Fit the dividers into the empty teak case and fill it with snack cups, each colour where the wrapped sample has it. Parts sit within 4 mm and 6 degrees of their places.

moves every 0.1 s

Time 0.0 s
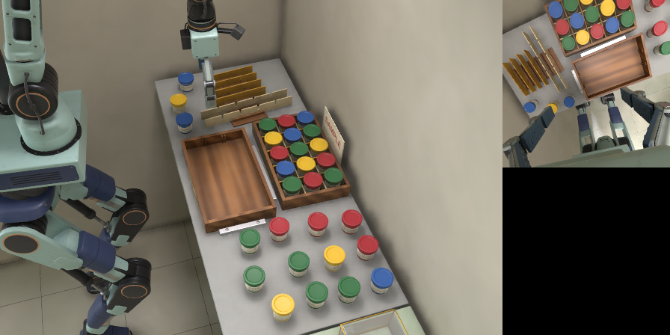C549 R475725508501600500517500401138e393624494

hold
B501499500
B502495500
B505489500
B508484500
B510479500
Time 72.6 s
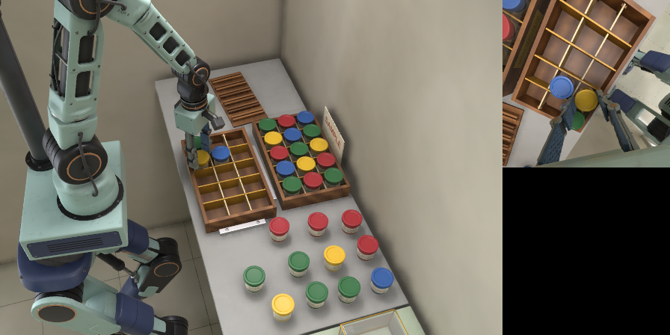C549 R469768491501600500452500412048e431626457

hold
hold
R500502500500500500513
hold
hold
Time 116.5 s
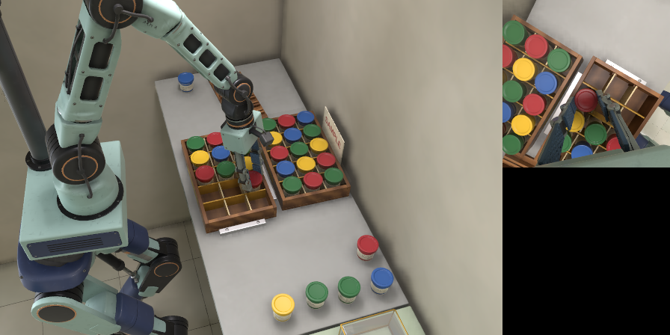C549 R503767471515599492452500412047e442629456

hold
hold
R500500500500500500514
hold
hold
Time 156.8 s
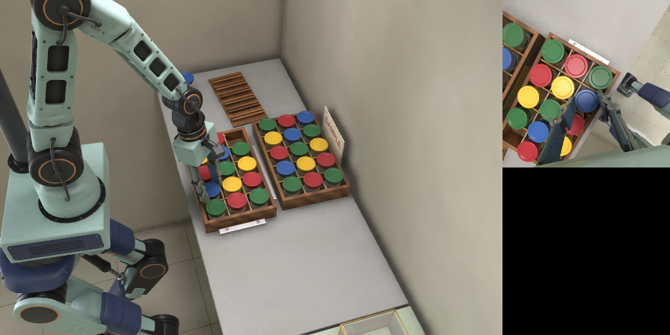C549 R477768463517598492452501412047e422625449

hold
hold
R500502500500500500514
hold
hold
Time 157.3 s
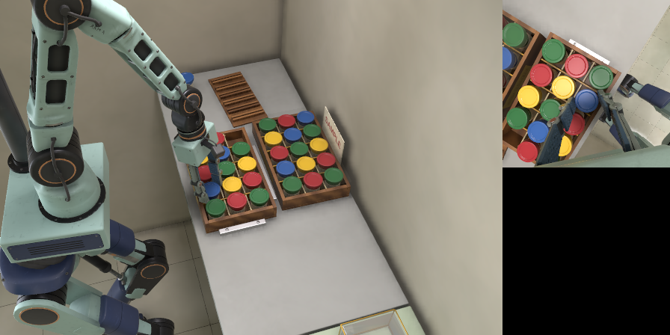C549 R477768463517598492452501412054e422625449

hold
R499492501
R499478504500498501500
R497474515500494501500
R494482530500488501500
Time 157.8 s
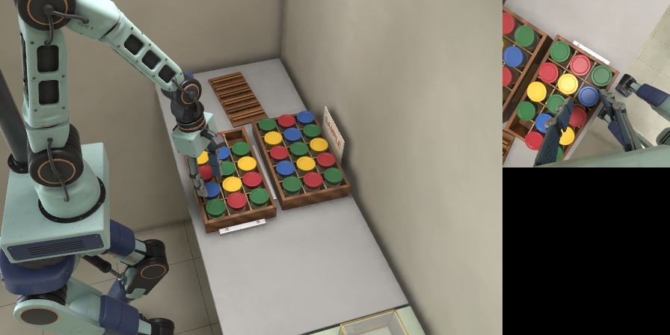C549 R476762465516598493454501411061e415623447

R491491542499483502500
R489497549499480503500
R488500552499478503500
R488500553499478503500
R488500554500478503500
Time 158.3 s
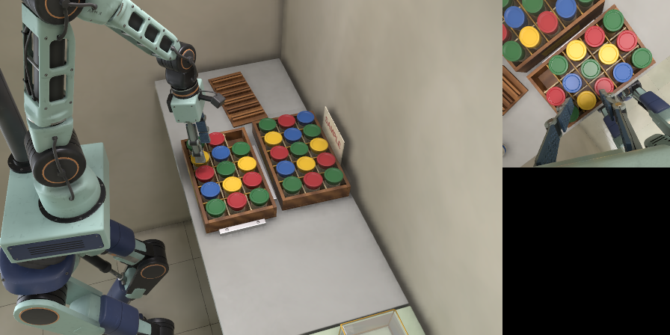C549 R470758493514599496492497400061e419625453

R489501553500479503500
R489500553500479503500
R488500552500479503500
R488500552500478503500
R488500553500478503500
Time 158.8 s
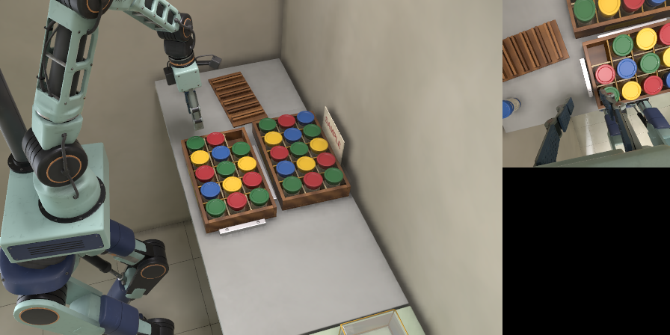C549 R464759522509600499533496406061e429630464

R488500553500479503500
R488500553500479502500
R489500552500479502500
R488500552500479503500
R489501552500479503500e518526529
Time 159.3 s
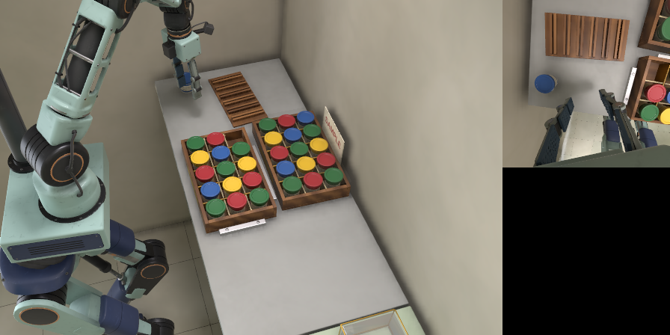C549 R457758552504600500568497427061e438641480

R488502554500478503500e516530531
R490505547500481502500e510528530
R491509537501485501500e506525525
R495509522501491501500
hold
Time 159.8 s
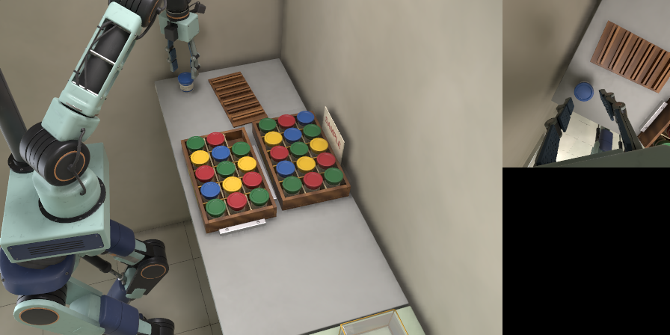C549 R453762574500600499588499452061e444655495

R500500502
hold
hold
R501509501
R502518503
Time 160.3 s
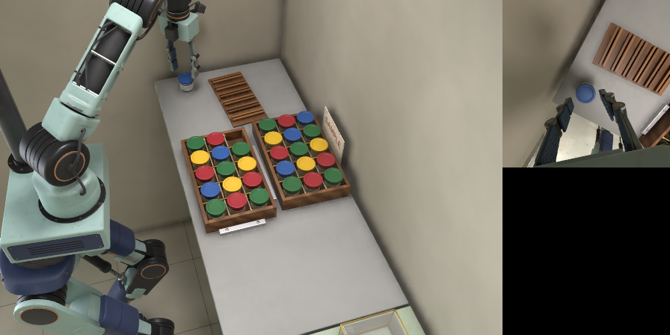C549 R453763575500600500588500452061e444656496

R501520503
R500516501
R500508500
R500503500
hold
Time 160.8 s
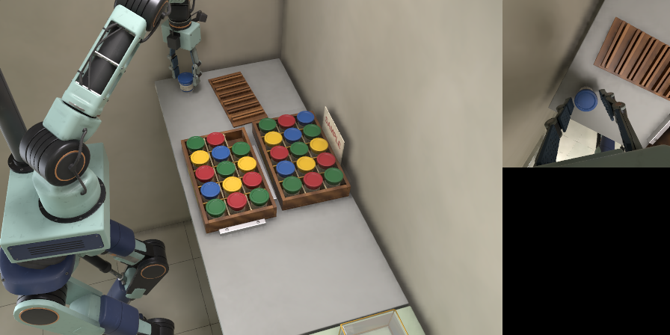C549 R453770575500600500588500452061e445660498

hold
R500500500500500500484
hold
hold
hold
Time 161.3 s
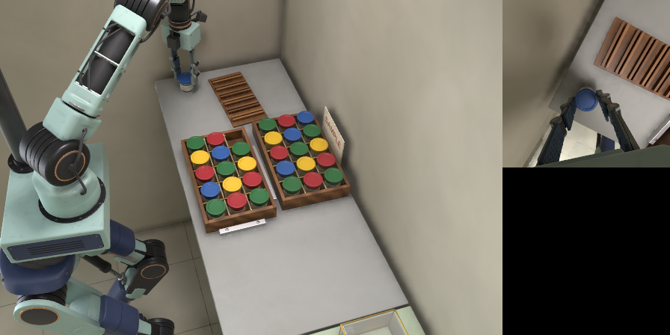C549 R453770575500600500588500452048e445660498

R500500500500500500496
hold
R500497500
R500484500
R500469499
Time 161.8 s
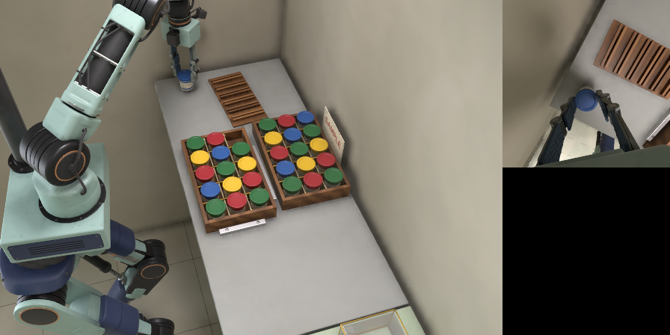C549 R453767575500600500588500452047e444658497

R503462495
R507466489
R514478477
R520490466
R525497460
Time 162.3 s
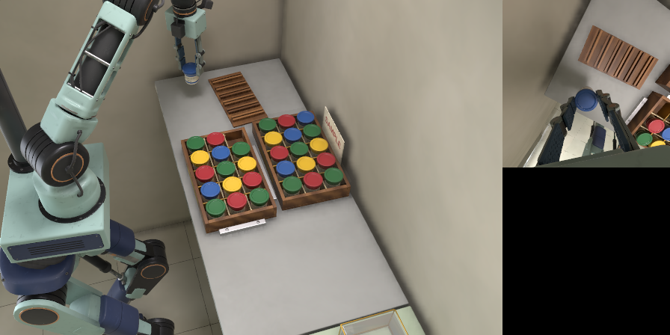C549 R460753563500600501588500452047e444648486

R526499459
R526500458
R526500458
R526501457e505490472
R526501457
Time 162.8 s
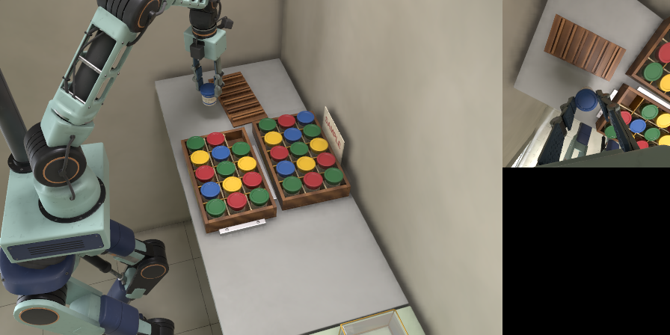C549 R473753542500600500588500452047e446641470

R526500458
R526500458
R526501458
R526501459
R521500466
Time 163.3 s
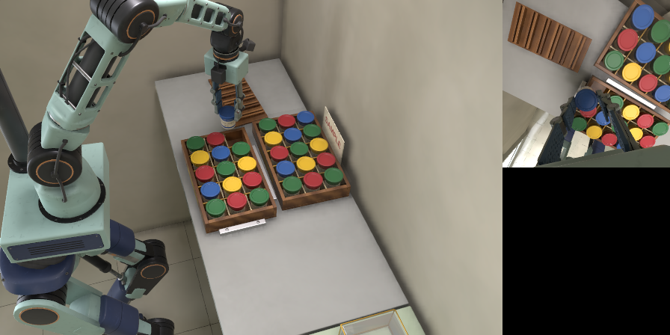C549 R488753517500600500588500452047e446637456

R516500474
R509500485
R503500495
hold
hold
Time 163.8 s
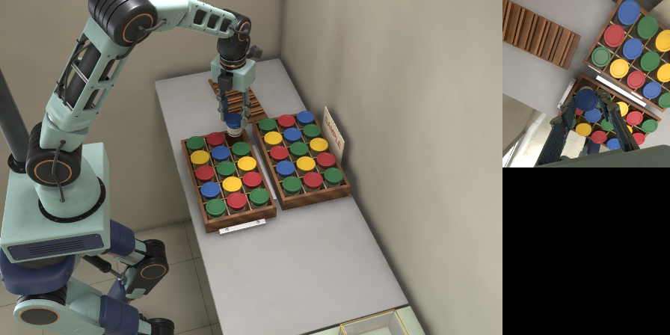C549 R491753511500600500588500452047e446636453

R501511501500500499500
R501523501
R501528501
R500525501
R499520500
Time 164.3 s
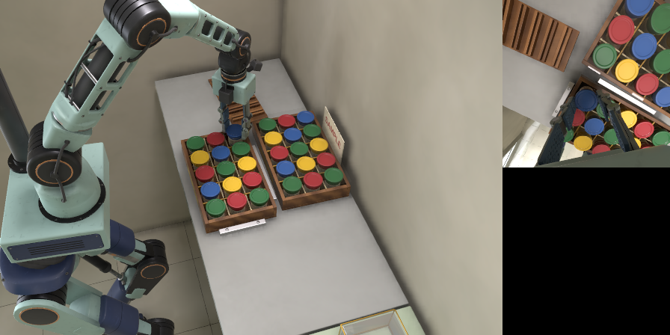C549 R492764512501600500588499452047e451640456

R500514499
R500507500
hold
hold
R500500500501500500514
hold
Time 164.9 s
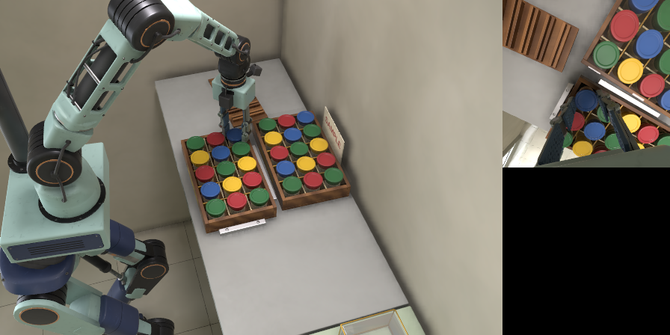C549 R492768512501600500588499452048e453641457

hold
hold
R500493501
R500481500
R500470500
